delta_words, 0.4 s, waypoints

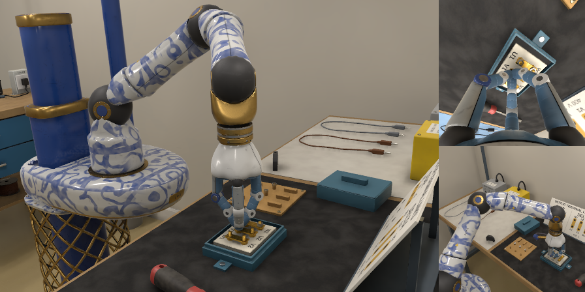R 16 355 665, 0 100 -1, 86 0 -51, 0, tips 0 -5 145, 6 3 145, -7 4 145. Base. Camera 402, -2 31 95, 100 5 0

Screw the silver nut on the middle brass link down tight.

R down 6 cw 52t500504498i491496495m509495495 B500500500
